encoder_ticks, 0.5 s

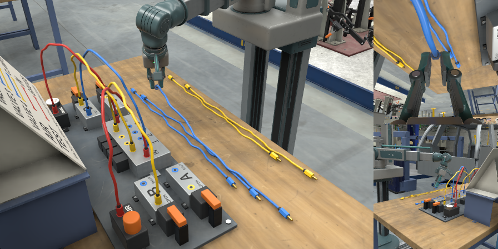R joints -26 90 99 96 -13 -105 -43, 607 220 122, -12 -31 -94, 93 -37 0, 13. Torso joints 700. Camera 1053 1131 633, -43 -71 -55, -85 53 -3
1747,3078,99,96,1895,853,1554,13,700

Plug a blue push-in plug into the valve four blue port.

1794,3113,82,79,2063,1019,1782,0,700
